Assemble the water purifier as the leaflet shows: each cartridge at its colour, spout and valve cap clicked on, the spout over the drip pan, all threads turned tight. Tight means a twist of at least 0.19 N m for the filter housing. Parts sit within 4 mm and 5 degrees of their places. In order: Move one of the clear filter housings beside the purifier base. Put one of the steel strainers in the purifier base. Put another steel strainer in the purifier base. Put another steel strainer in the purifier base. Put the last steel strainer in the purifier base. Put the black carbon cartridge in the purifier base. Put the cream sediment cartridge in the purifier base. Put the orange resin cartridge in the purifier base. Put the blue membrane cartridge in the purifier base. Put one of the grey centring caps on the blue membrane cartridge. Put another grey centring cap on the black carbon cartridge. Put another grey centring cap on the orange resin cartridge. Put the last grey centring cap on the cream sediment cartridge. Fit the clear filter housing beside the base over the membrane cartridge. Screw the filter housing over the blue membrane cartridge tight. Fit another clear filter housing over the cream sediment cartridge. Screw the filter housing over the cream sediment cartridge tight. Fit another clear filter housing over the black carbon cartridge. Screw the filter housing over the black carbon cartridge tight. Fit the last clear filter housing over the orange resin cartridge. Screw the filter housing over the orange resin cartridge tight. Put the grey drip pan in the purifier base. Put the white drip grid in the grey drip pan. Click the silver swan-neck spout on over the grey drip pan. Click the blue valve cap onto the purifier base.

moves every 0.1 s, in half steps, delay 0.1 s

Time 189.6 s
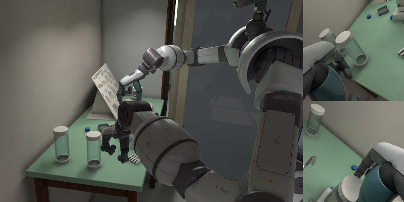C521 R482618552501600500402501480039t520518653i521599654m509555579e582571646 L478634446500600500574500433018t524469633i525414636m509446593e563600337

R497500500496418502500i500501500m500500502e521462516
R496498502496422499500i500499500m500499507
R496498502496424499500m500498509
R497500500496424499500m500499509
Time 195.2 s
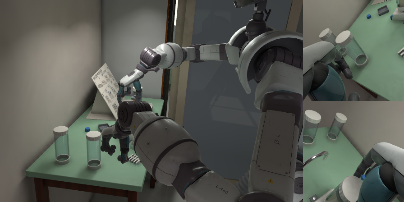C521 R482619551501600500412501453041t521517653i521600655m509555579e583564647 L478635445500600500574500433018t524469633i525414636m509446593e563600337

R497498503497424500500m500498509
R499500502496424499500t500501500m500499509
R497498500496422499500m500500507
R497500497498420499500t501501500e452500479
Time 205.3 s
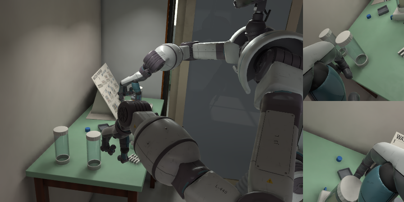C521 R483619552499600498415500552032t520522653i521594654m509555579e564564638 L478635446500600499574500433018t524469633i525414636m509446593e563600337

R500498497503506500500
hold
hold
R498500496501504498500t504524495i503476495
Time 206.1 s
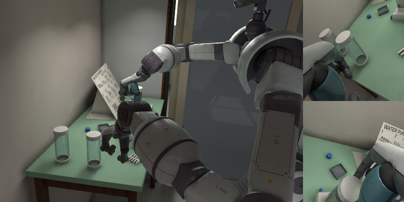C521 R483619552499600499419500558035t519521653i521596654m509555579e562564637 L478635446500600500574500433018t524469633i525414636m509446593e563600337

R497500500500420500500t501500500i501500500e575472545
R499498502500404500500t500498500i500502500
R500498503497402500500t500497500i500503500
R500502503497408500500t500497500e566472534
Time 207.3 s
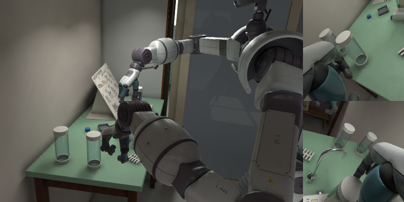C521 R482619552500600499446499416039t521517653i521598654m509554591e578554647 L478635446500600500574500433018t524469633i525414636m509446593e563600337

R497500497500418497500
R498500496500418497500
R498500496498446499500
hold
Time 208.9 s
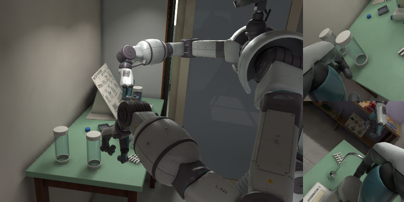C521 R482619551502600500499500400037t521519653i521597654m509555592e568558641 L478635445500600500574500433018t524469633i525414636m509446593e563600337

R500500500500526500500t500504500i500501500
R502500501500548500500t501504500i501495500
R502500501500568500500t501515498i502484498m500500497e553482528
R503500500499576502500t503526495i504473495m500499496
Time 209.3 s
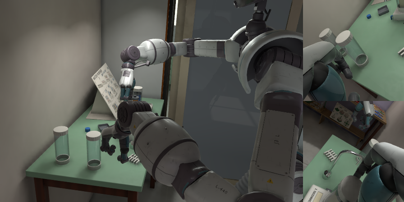C521 R481619552503600500467500405033t520522653i522596655m509555592e574556645 L478635446500600500574500433018t524469633i525414636m509446593e563600337

R503498500500574503500t503528494i504471494
R503498500500572503500t503530493i504470493m500500496
R503500500500570503500t504530493i504470493m500500496
R503500500499568502500m500500496
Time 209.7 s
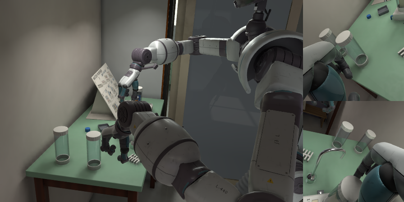C521 R482619552502600499425500434031t520523653i521595654m509554586e582554648 L478635446500600500574500433018t524469633i525414636m509446593e563600337

R503498500500570500500m500500496
R503498500502574501500
R501498498502576501500m500500496
R503498497502582501500
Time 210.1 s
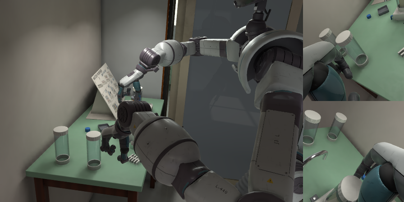C521 R482619552501600498402501479031t520523653i521595655m509554582e581557648 L478635446500600500574500433018t524469633i525414636m509446593e563600337

R503498497502590501500m500501497e440524471
R501498498502596501500
R501498498503598500500e407526448
R501498498506576500500t508529494m500501499
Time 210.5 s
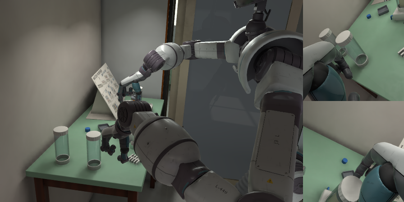C521 R482619551499600496410501543031t515523652i524595655m509555579e568563641 L478635445500600500574500433018t524469633i525414636m509446593e563600337

R502500501500488500500
R502500504t518529495
hold
hold
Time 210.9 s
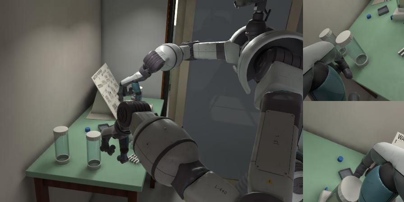C521 R483619552499600496407500537032t518523653i523595655m509556579e570563642 L478634446500600500574500433018t524469633i525414636m509446593e563600337

hold
R501500498t508524495i501476495
R503498500t504510499i501491499
Rt501500500i501500500
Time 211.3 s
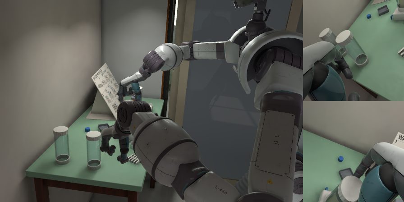C521 R482619552499600496407501537033t517523653i523595655m509556579e570562642 L478635445500600500574500433018t524469633i525414636m509446593e563600337

R500500500t501499500i501500500
Ri499500500
Rt501499500i499500500
Rt501498500i500502500
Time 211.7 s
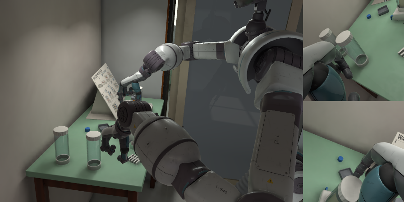C521 R482619552499600496407501538036t517520653i523597655m509556579e570563642 L478635445500600500574500433018t524469633i525414636m509446593e563600337

R500496500t502493500i500506500m500499503
R500484500t503489500i499511500m500500507
R500470497t503489500i499511500m500500507
R497462492500496500500t502494500i499506500m500500507
R492462479500488500500i499500500m500499506e486478495
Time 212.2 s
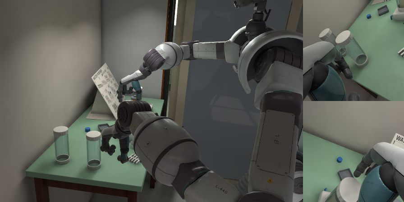C521 R482615551499600496408501538052t521510653i522608655m509556585e569561642 L478635446500600500574500433018t524469633i525414636m509446593e563600337

R482470460500476500500m500499506
R474482442501464498500
R472492432501460498500m500500503
R470496431502460501500e457498473
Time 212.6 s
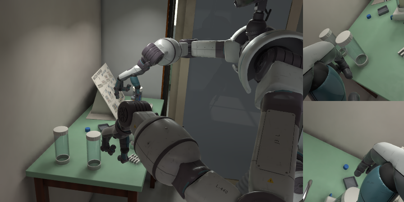C521 R479610542500600497402501519052t521509653i521607655m509555592e562559638 L478635446500600500574500433018t524469633i525414636m509446593e563600337

R469498430500460503500e459498474
R470500431499460502500e460500473
R471502430500458500500e458502472
R471504430500458500500e458502469
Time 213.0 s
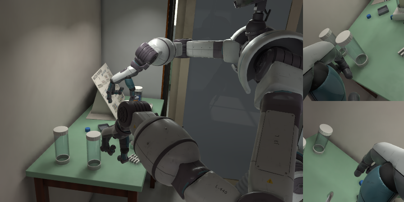C521 R472609528501600498400501491052t521509653i521607655m509555593e553558632 L478635446500600500574500433018t524469633i525414636m509446593e563600337

R469506430499460502500e460504467
R470506431499460502500e459502464
R470506431499460502500e458504463
R470506431499460502500e456504459
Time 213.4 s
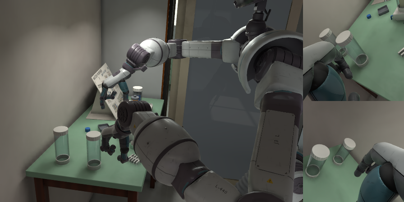C521 R466611513501600499407501462052t521509653i521607655m509555593e544559625 L478635446500600500574500433018t524469633i525414636m509446593e563600337

R470508431499460502500e456504456
R470508431499460502500e456502453
R471510430500460500500
R470512431500458500500
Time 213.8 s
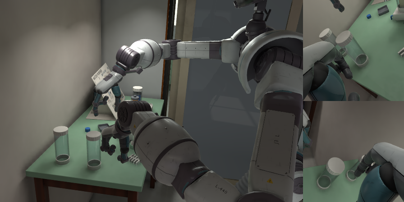C521 R460612499501600500422501438052t521509653i521607655m509555593e535559615 L478635446500600499574500433018t524469633i525414636m509446593e563600337

R470514431499458502500
R470518434499460502500
R476522439499464502500
R478528449499468502500e470514450
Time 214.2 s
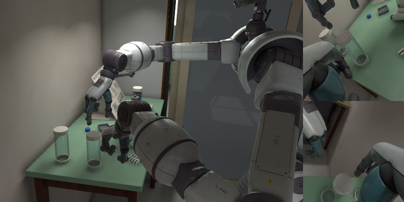C521 R454615485501600500444501417052t521509653i521607655m509555593e526562603 L478635446500600499574500433018t524469633i525414636m509446593e563600337

R487536467499478502500
R492538485499490502500
R500528497
hold
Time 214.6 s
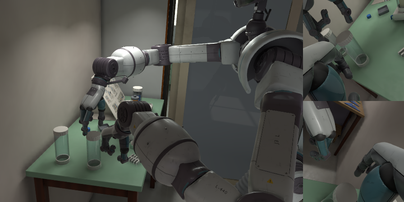C521 R452623479500600500455500411052t521509653i521607655m509555593e524566598 L478635445500600500574500433018t524469633i525414636m509446593e563600337

hold
hold
hold
hold
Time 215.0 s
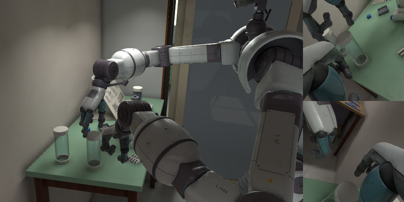C521 R452623479500600500455500411052t521509653i521607655m509555593e524566598 L478635445500600500574500433018t524469633i525414636m509446593e563600337

hold
R498498499
hold
hold
hold
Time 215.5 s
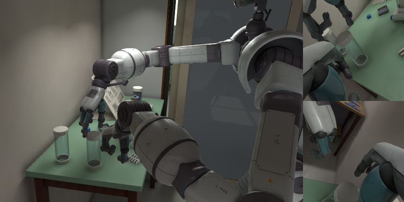C521 R452623479500600500455500411052t521509653i521607655m509555593e524565598 L478635445500600500574500433018t524469633i525414636m509446593e563600337

R500514503500498500500t500502500
R500528503501496498500t500506500i500497499
R500534503t500509500i500493499
R500526500t500511500i500491500
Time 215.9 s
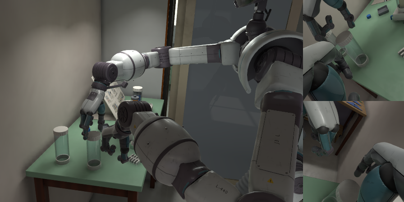C521 R452627479500600500456500410045t521513653i522604654m509555593e524568597 L478635446500600500574500433018t524469633i525414636m509446593e563600337

R500516500t500511500i500490500
Rt500501500i500497500
R500500500t501509499i501489499m500500497
Rt502519497i503479497m500499496
Rt502528494i504472494
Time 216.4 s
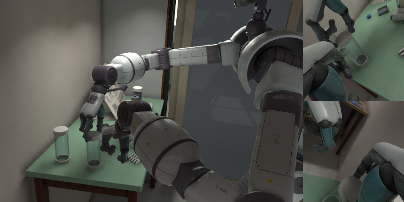C521 R452629479500600500456501410034t521520653i522595654m509555592e524569597 L478635446500600500574500433018t524469633i525414636m509446593e563600337

Rm500500496
Rt502531493i504471493m500500496
Rt502530494i504472494m500500496
Rt502528494m500500496
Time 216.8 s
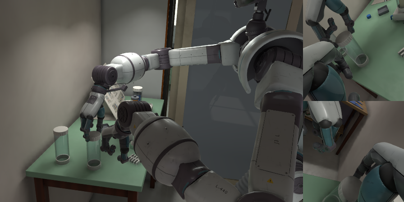C521 R452629479500600500456500410032t521522653i522594654m509554586e524569597 L478635446500600500574500433018t524469633i525414636m509446593e563600337

R500496500t502527495i503474495m500500496
R500478500t503525495i503476495m500500496
R502452501t502523496i502477496m500500496e496470507
R503418505499498502500t502522496i503479496m500501497e495454512
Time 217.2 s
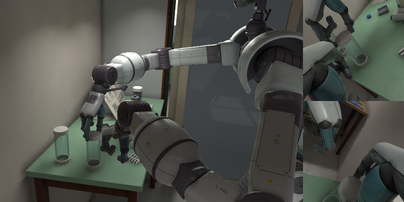C521 R452626479500600500456500410032t521522653i522595654m509554582e524566598 L478635446500600500574500433018t524469633i525414636m509446593e563600337

R505396512500496500500t502521496e498446514
R507386519500494500500t502520497i503480497m500501499e501446517
R510390528500494500500m500501499e506446521
R514398542501494498500t501520497e513452530
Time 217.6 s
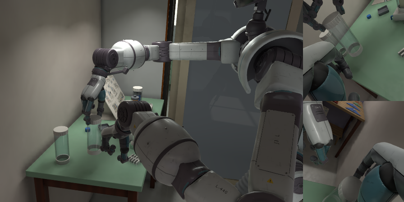C521 R453605482499600500459500409033t522522653i522595654m509555579e524556602 L478634445500600500574500433018t524469633i525414636m509446593e563600337

R519400554500492497500e521456537
R526412568500492497500e530462548
R528426580501492498500t501519497i502481497e539470556
R531440592501494498500e548478561
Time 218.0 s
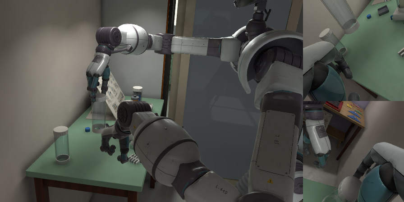C521 R457586494499600500464500407033t521522653i522595655m509556578e530548611 L478635445500600500574500433018t524469633i525414636m509446593e563600337

R533450598500494497500e555486564
R536464604500494497500e562492565
R537476607501492498500e565498565
R538482608501492498500e569500564
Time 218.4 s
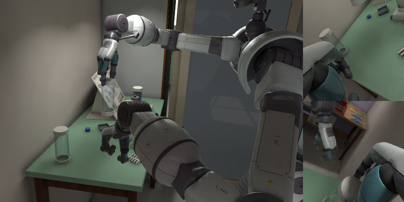C521 R464577514499600500468500405033t521522653i521595655m509556578e543545625 L478635446500600500574500433018t524469633i525414636m509446593e563600337

R540490609500492497500e572504561
R538490608500494497500e574502555
R538496608501494498500e574502552
R537500610501492498500e577504549
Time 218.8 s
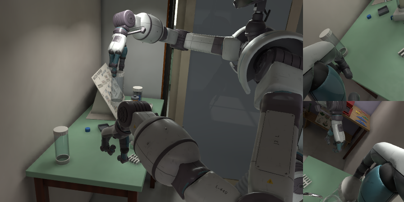C521 R472574536499600500473500404033t521522653i521595655m509556578e558546637 L478634446500600500574500433018t524469633i525414636m509446593e563600337

R538506611500492497500e575506545
R537504610500494497500e576504540
R538518608503494497500e575508536
R535532597501494498500e567510530
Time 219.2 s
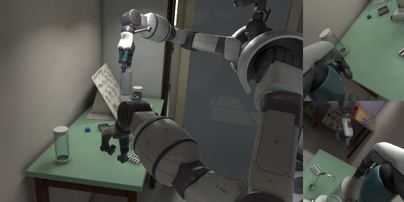C521 R480575558499600499478499403033t521522653i521595655m509556578e574548646 L478635446500600500574500433018t524469633i525414636m509446593e563600337

R528546580501494498500e557512523
R517552550
R506544524501498498500
R500528506
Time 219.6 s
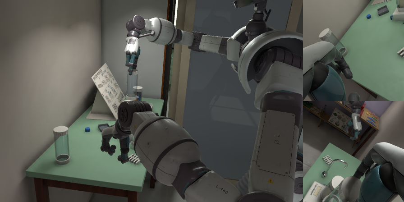C521 R485583572499600500481500402033t521522653i521595655m509556578e583550649 L478634446500600500574500433018t524469633i525414636m509446593e563600337

hold
hold
hold
hold
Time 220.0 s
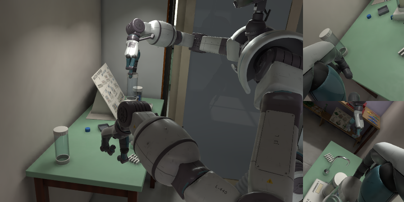C521 R485586573500600500481500402033t521522653i521595655m509556578e583551649 L478635445500600500574500433018t524469633i525414636m509446593e563600337

hold
R498504499500500497500t502526495i504474495
R497508500t502530493i505471493
R497514500t502531493i505470493
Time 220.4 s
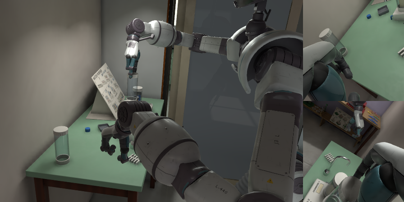C521 R485587573501600500481500402033t521522653i522594655m509556578e582551649 L478635445500600500574500433018t524469633i525414636m509446593e563600337

R500520500500496500500
R501532498500484500500
R500546500500470500500
R500566500500462500500e472522486
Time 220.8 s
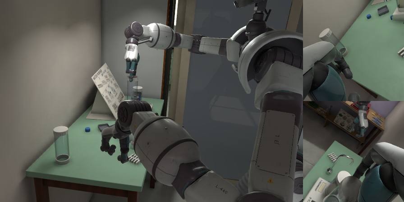C521 R485593573501600500492500400033t521522653i523594655m509556578e580554648 L478634446500600500574500433018t524469633i525414636m509446593e563600337

R499580502500462500500e471526485
R498582499500462500500e468530482
R501574498501462498500e466530481
R501554498501460498500e465522480
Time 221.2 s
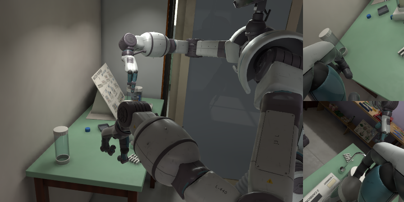C521 R485610573501600500520500402033t521522653i523594655m509556578e574560645 L478635446500600500574500433018t524469633i525414636m509446593e563600337

R500538500500460500500e465516480
R498524499500462500500
R500516500503472500500
R500508500503520500500
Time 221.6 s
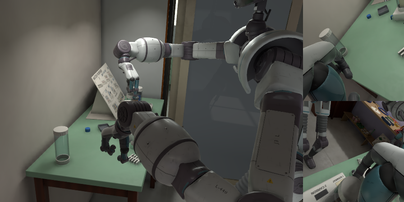C521 R485616573501600500544500410033t521522653i523594655m509556578e568563641 L478635445500600500574500433018t524469633i525414636m509446593e563600337

R502506501501574498500
R503502505500604500500e595486546
R503500503499608502500
R502500501500600503500t505531493i503470493
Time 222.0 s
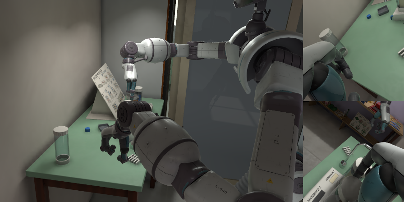C521 R485617573502600501485501401033t520522653i523594655m509556578e583561648 L478634446500600500574500433018t524469633i525414636m509446593e563600337

R502500501500590503500e581476529
R502500501499584504500
R502500501497578503500
R503500500499574502500
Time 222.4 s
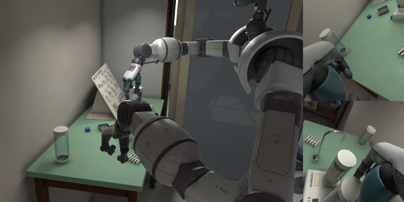C521 R485617573502600500431501427033t522522653i521594654m509556578e596557652 L478635445500600500574500433018t524469633i525414636m509446593e563600337

R503500500500574503500
R501500498500574503500
R501500498500572503500
R501500498500576500500
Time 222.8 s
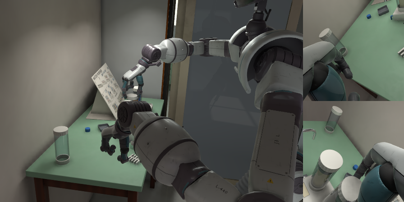C521 R485617573501600499404501471033t521522653i521594654m509556578e599557653 L478635445500600500574500433018t524469633i525414636m509446593e563600337

R501500498500582500500
R501500498502586501500
R503500497502594501500
R501502498503604500500e404534464
